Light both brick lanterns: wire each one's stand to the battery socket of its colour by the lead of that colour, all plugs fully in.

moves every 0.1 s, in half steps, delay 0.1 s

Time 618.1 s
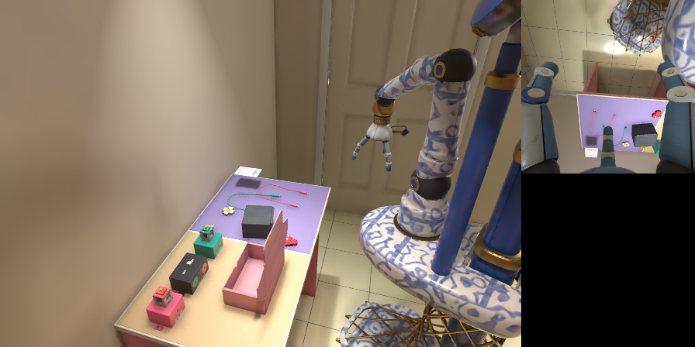C531 R605663538500600499431499428142t500418647i571541647m429541647e622560469

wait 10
R500496500t500506500i495497500m505497500
R500492500t500512500i490494500m510494500
R500494500501500502500t500511500i490494500m510494500
Rt500509499i491495499m509495499
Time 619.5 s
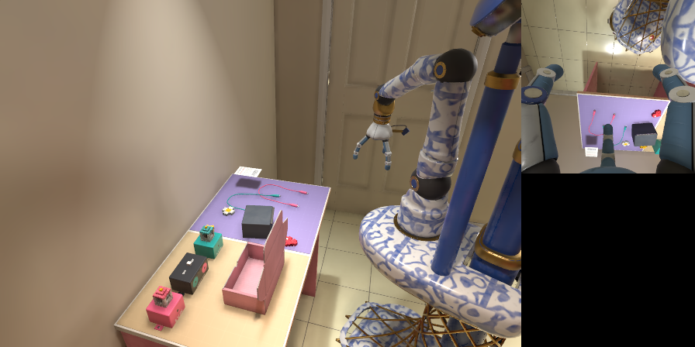C531 R605662538500600499431499428130t500427647i563536647m437536647e622560469

Rt500506500i491495500m509495500
Rt500505500i490495500m510495500
Rt500506500i490494500m510494500
R500492500t500507500i490494500m510494500e500494500
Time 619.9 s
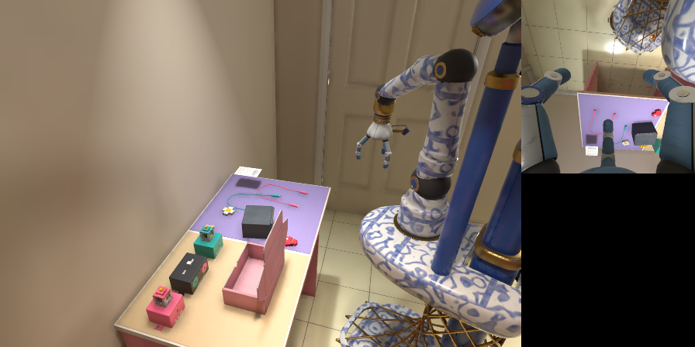C531 R605662538499600500431499428108t500435647i552530647m448530647e622560468

R500478500t500508500i490494500m510494500e500478500
R500464500t500508500i490494499m510494499e500464500
R500456500t500508500i490494495m510494495e500458500
R500454500t500508500i490494491m510494491e500458500
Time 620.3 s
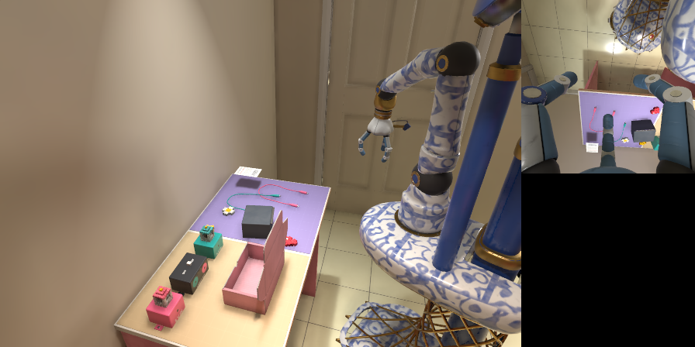C531 R605657538499600500431499428083t500445647i540523646m460523646e622556468

R500462500t500508500i489494487m511494487e500458503
R500478500t500510496i490494490m510494490e498472504
Rt500512492i496498495m504498495
Rt500512489i497498498m503498498
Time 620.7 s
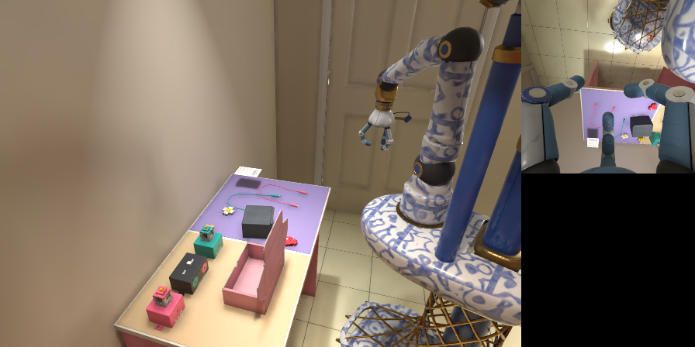C531 R605650538499600500431499428054t500456645i527515633m473515633e622548468

Rt500512490i498499500m502499500
Rt500509496i496498498m504498498
Rt500507500i487493493m513493493
Rt500496502i499500500m501500500 B501503500
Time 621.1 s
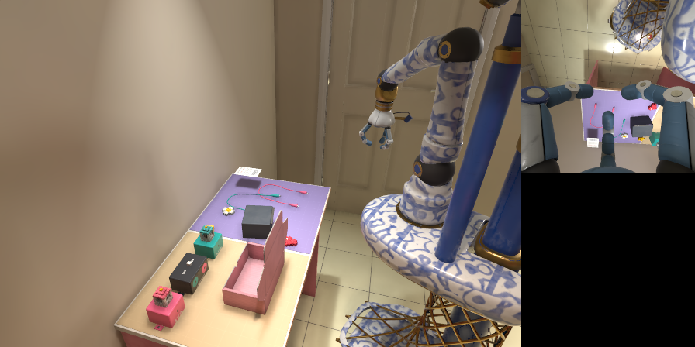C531 R605650538499600500431499428040t500471635i524514632m476514632e622548468

Rt500499498i503501502m497501502 B506512500
Rt500500497 B513526500
Rt500501498i502501501m498501501 B519539500
Rt500506497i491495495m509495495 B523547500
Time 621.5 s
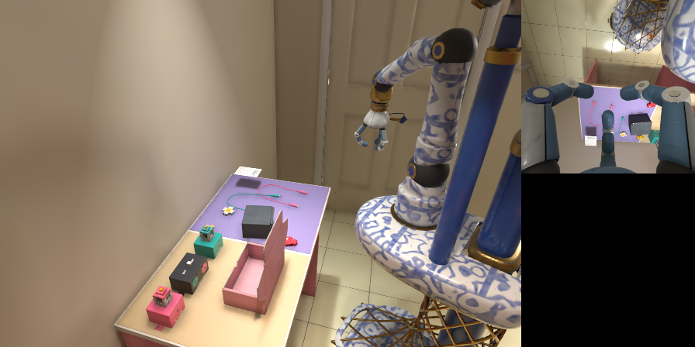C531 R598650535499600499431499428040t500470633i524513632m476513632e616548466

Rt500498499i501501500m499501500 B524548499
Rt500501500 B522545499
B518537500
B512524500
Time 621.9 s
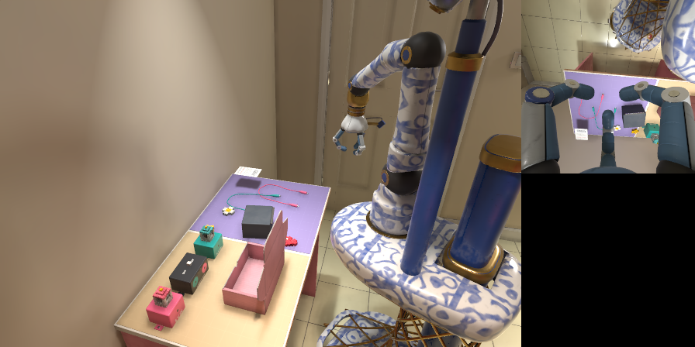C531 R576650527499600500431499428039t500471633i523513632m477513632e595548458

B505510500
hold
hold
hold
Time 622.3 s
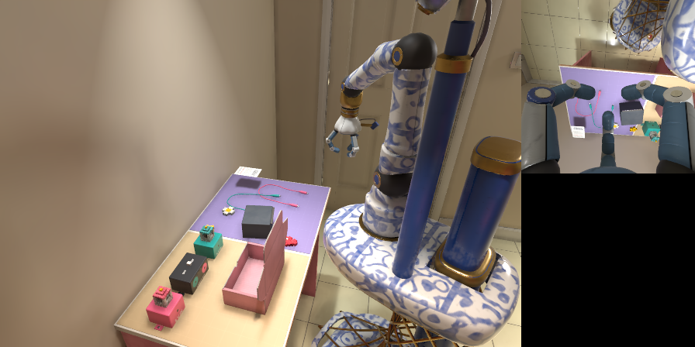C531 R572650526499600500431499428040t500472633i524514632m476514632e588548456

hold
hold
hold
R492500496500502500500
R484502493500504500500
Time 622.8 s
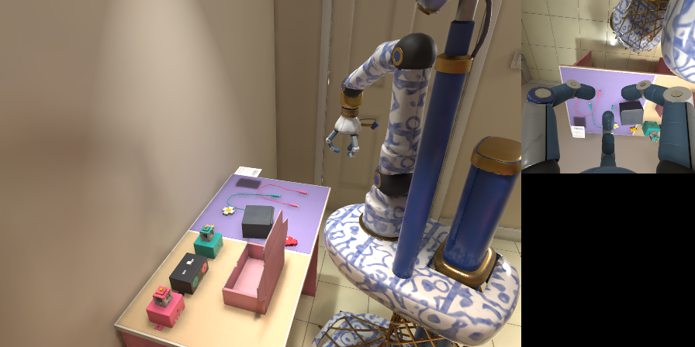C531 R572650526499600500431499428040t500472633i524514632m476514632e588548456

R470504486500508500500
R456506482500512500500
R438508476500518500500
R426508471500522500500
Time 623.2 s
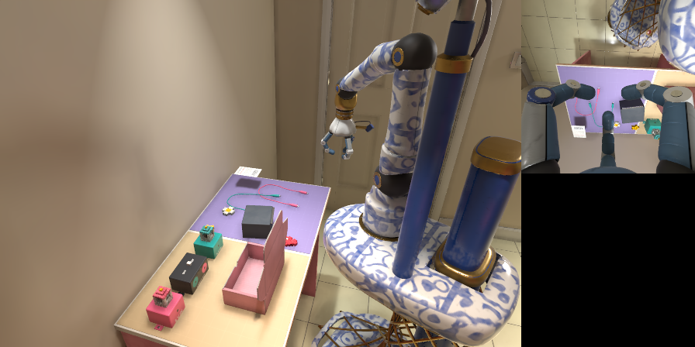C531 R564651522500600500425500434040t500472633i524514632m476514632e587548455

R415510464500524500500
R407512461500526500500
R401512460500528500500
R401512460501528502500
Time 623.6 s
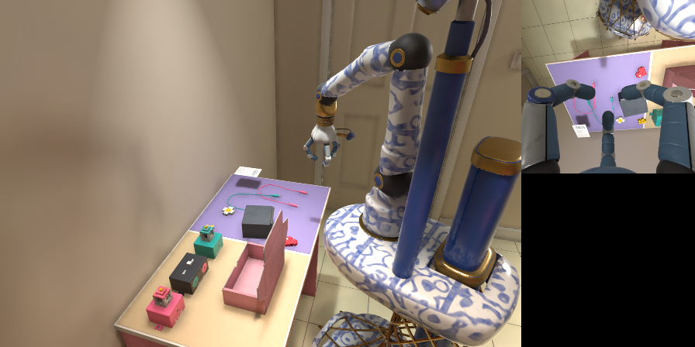C531 R547653515501600500415501447040t500472633i524514632m476514632e585548457

R400512459501528502500
R401512460498528501500
R401512460498528501500
R401512460500528500500
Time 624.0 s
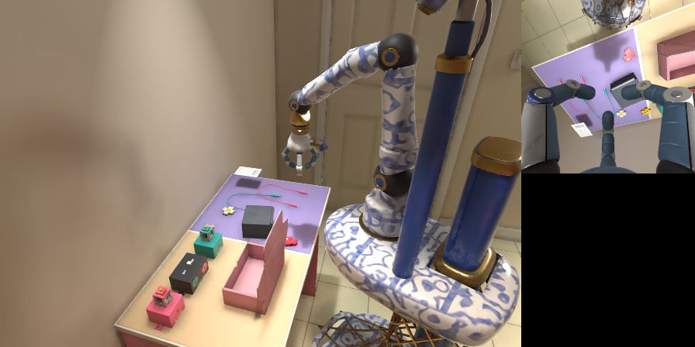C531 R523656505502600500405503468040t500472633i524514632m476514632e577550467

R401512458500528500500
R406516456500526503500
R412520451500526503500
R421524444500524500500
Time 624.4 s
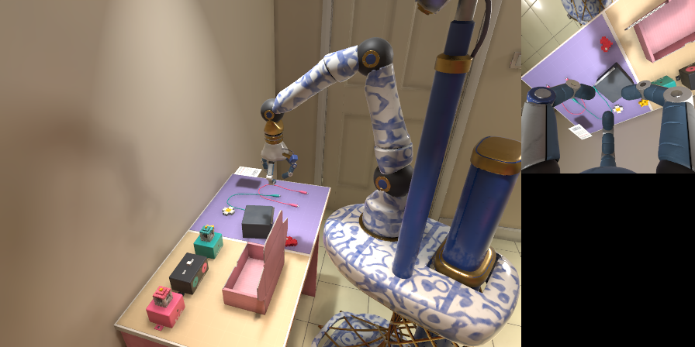C531 R505659497504600500401504486040t500472633i524514632m476514632e568553474

R430530436500522500500
R439536431498520501500
R448542423498520501500
R454546418500518500500
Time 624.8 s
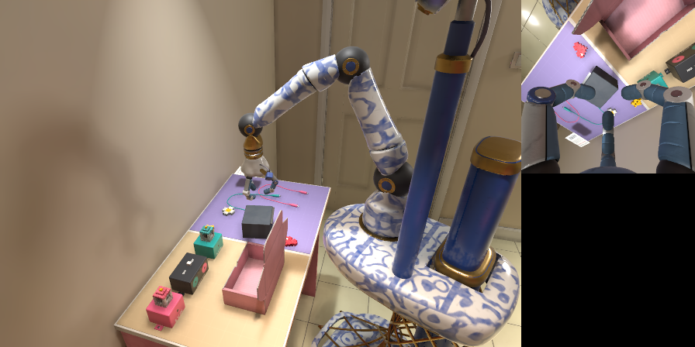C531 R489665483505600500400505503040t500472633i524514632m476514632e555559476

R458546415500516500500
R459548414498516501500
R461548413498516501500
R461546413497516500500
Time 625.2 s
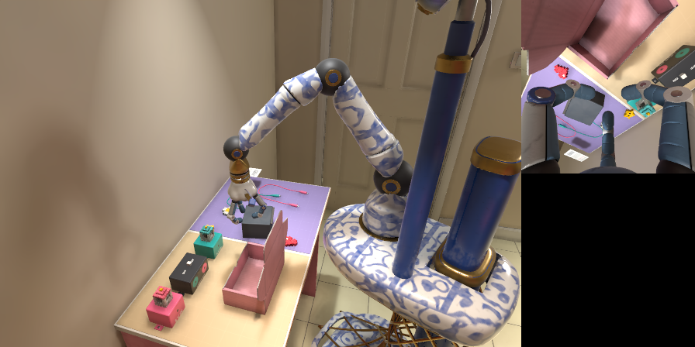C531 R480676465506600499401506516040t500472633i524514632m476514632e542565472

R464544420499516498500
R466540429500514500500
R472532442498510501500
R481524456498508501500
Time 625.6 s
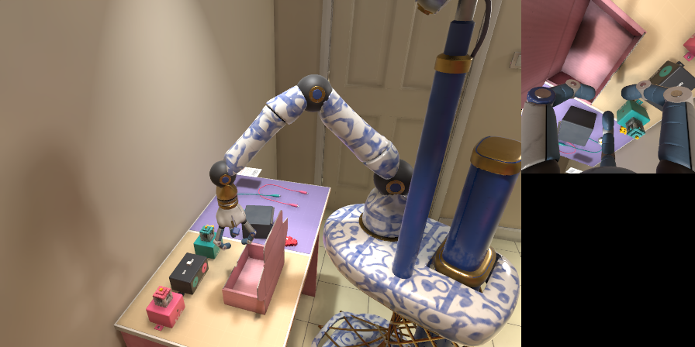C531 R472686447507600499404507528040t500472633i524514632m476514632e530573465

R487516469498506501500
R492510481498504501500
R495504491
hold
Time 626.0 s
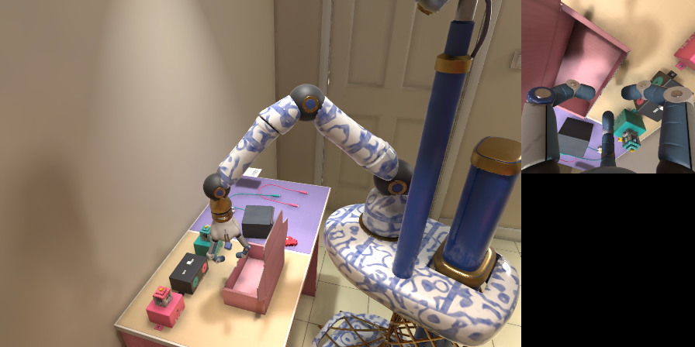C531 R469690439507600498406507532040t500472633i524514632m476514632e526577461

hold
hold
hold
R502508506
R505518512
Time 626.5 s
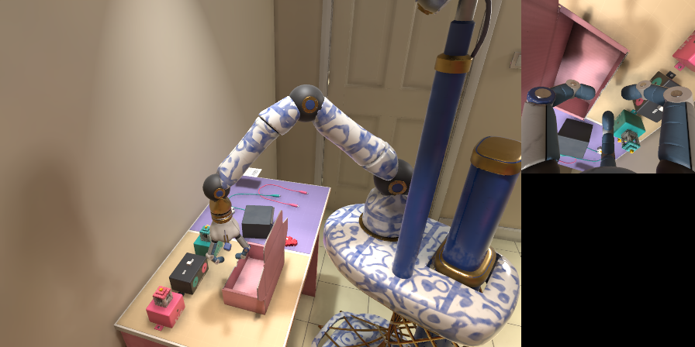C531 R469690439506600497406507532040t500472633i524514632m476514632e526577461

R508534525
R510546533
R511556535e485524523
R510560533e482528523
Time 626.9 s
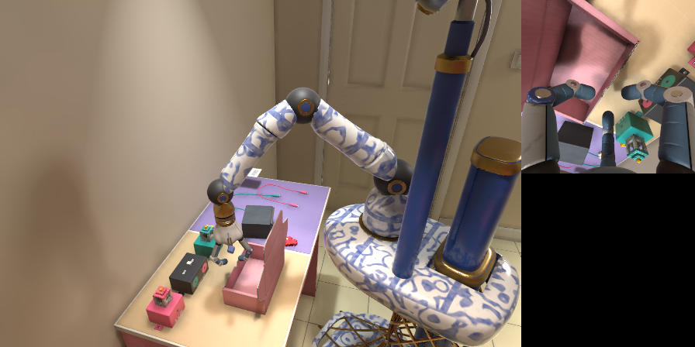C531 R471700446507600497406507532040t500472633i524514632m476514632e523581465

R508556525e482528513
R506554516e481528505
R502548506e480528501
R501542502e483526499
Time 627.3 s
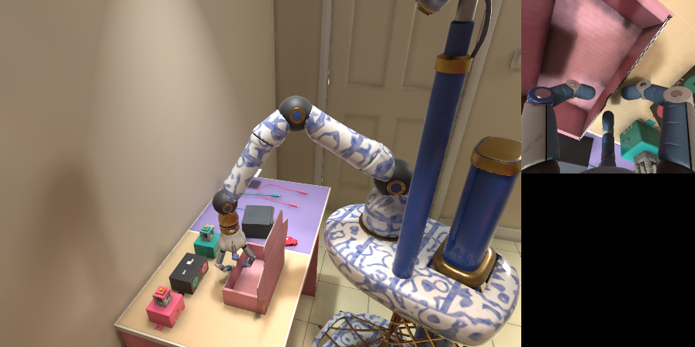C531 R472711450507600497406507532040t500472633i524514632m476514632e520586467

R500530500e487520498
R500518500e493512498
Re497504500
hold
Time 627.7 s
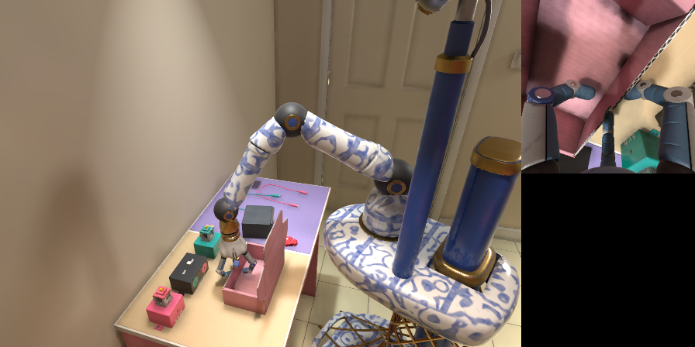C531 R472717450507600497406507532040t500472633i524514632m476514632e517591467

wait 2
Rt500506499i496498500m504498500
Rt500506499
Rt500505500i496498500m504498500
Rt500503500i496498500m504498500
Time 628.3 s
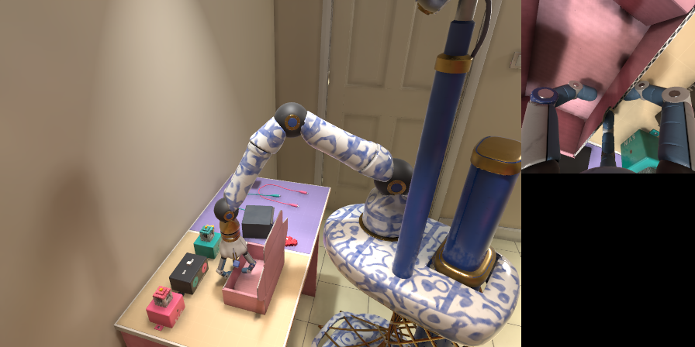C531 R472717450506600497406507532034t500476632i522513632m478513632e517591467

Ri496498500m504498500
Rt500502500i496497500m504497500
Rt500503500i496497500m504497500
Rt500503500i496497500m504497500
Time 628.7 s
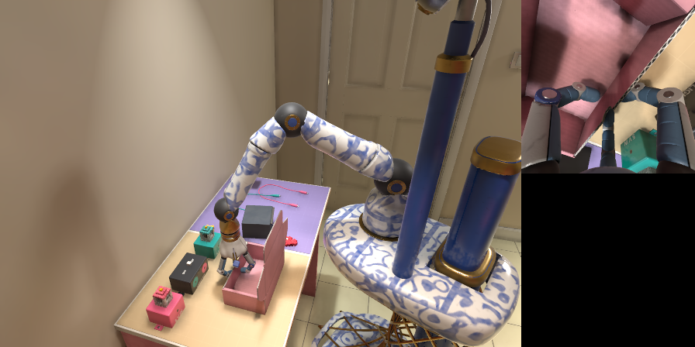C531 R472717450506600497406507532025t500479632i518511632m482511632e517591467

Rt500504500i496498500m504498500
Rt500504500i496498500m504498500
Rt500504500i496498500m504498500
Rt500504500i496497500m504498500
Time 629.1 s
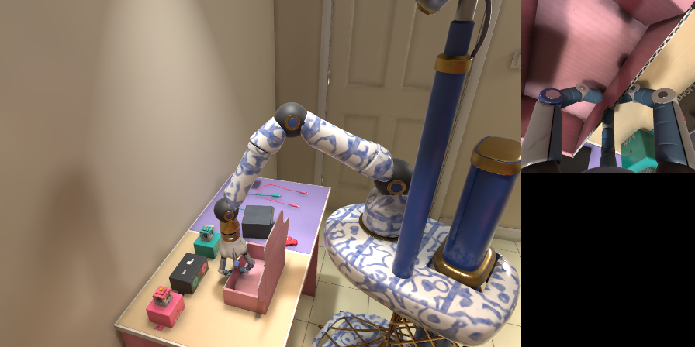C531 R472717450506600497406507532016t500484632i513508633m487508632e517591467

Rt500504500i496497500m504497500
Rt500504500i496497500m504497500
Rt500504500i495497500m504497500
Rt500499500i495497500m500500499
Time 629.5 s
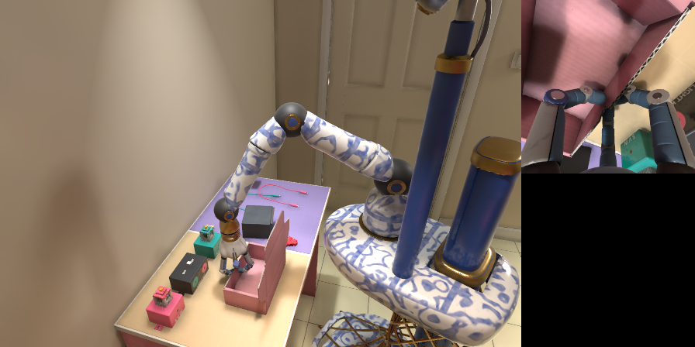C531 R472717450506600497406507532006t500488633i509505633m491505633e517591467

Rt500501499i497498499m501499499
Rt500504497i497497496m504497496
Rt500507496i494496493m508496495
Rt500508495i492494492m509495493
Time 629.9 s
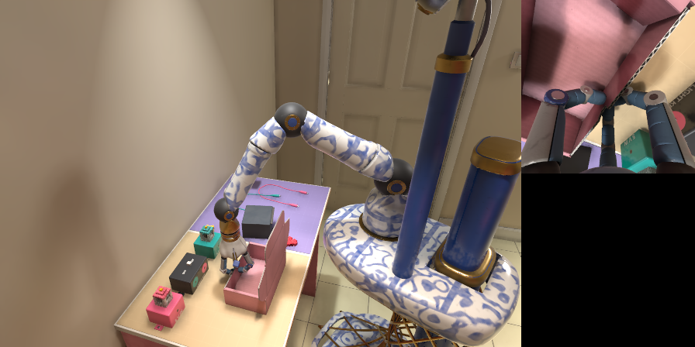C531 R472717450506600497406507532003t500489633i506505633m493505632e517591467

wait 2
R504500499
R509500498
R515500496
R519500495
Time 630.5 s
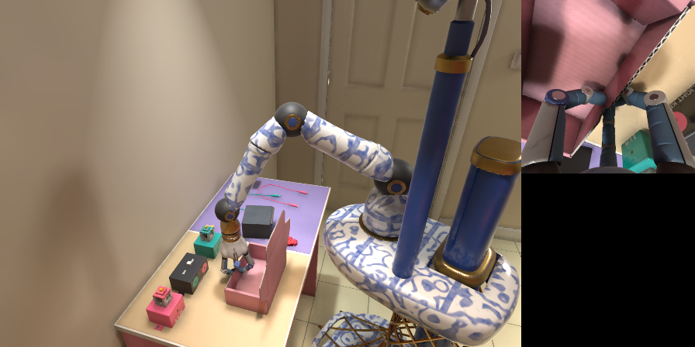C531 R473717449506600497406507532001t500489632i506505632m494505631e517590466

R524500491
R528500490
R526500491
R522500492
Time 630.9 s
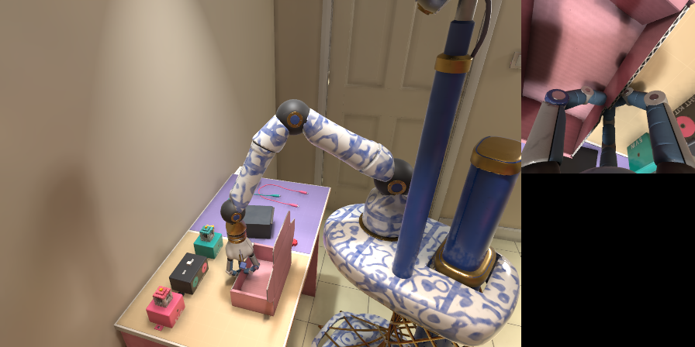C531 R478717448506600497406507532001t500489632i506505632m494505631e518588465

R516500494
R510500497
hold
R502500499
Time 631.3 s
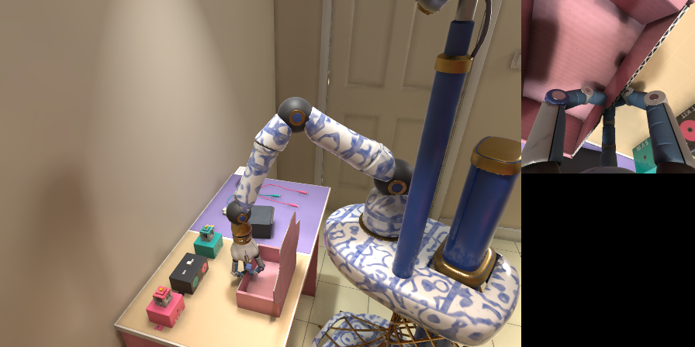C531 R481717447506600497406507532001t500489632i506505632m494505631e519586464

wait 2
Rt500505497i494496495m506496496
Rt500502499i498498499m502498499
Rt500499500i501500500m499500500
Ri501501500m499501500
R500500500t500498500i502501500m498501500
Rt500497500i502501500m498501500
Rt500494500i506503500m494503500
Rt500491500i510505500m490505501
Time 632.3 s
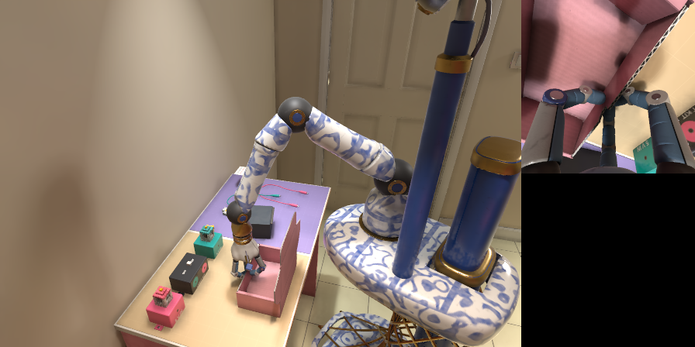C531 R481717446506600497406507532006t500487633i508506632m492506632e519586464

Rt500494500
hold
hold
hold
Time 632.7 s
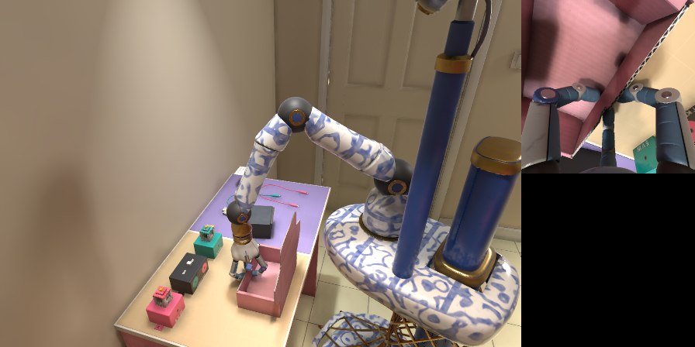C531 R481717446506600497406507532025t500479633i517510632m483511633e519586464

Ri501500500m499500500
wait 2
R500490500
R500480500
R501466502
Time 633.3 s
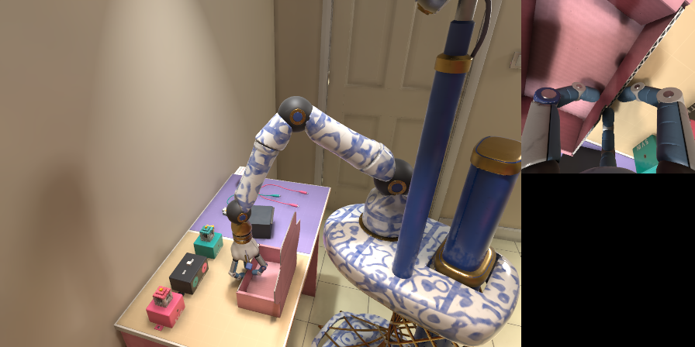C531 R481716446506600497406507532027t500479633i518511633m482511633e520585464

R501454504501504502500
R500438513503510503500
R501426520503516503500
R502416530502526506500
